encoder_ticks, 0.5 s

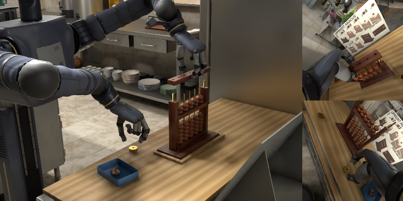R joints 94 23 -111 126 42 -71 94, 420 9 66, 0 0 -100, 92 38 0, 40, tips 15 20 124, 24 74 125, 7 75 126, -10 40 66, -22 40 59. L joints 121 40 -109 104 82 -63 56, 574 130 270, 1 0 -100, -98 21 -1, 23, tips 15 -27 124, 24 -64 125, 6 -65 125, -10 -43 56, -22 -42 51. Torso joints 646. Base. Camera 1025 -986 614, -44 83 -34, 89 46 -3
3114,2308,785,3481,2527,1245,3121,40,15,20,124,24,74,125,7,75,126,-10,40,66,-22,40,59,3422,2508,811,3236,2986,1335,2686,23,15,-27,124,24,-64,125,6,-65,125,-10,-43,56,-22,-42,51,646,0,0,2048

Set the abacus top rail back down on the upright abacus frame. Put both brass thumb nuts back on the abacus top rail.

3112,2307,784,3480,2525,1245,3122,40,15,20,124,24,75,125,7,75,126,-10,40,65,-21,39,59,3394,2514,781,3267,2924,1370,2738,9,17,-42,120,23,-56,123,6,-58,122,-11,-42,56,-22,-42,51,647,0,0,2048
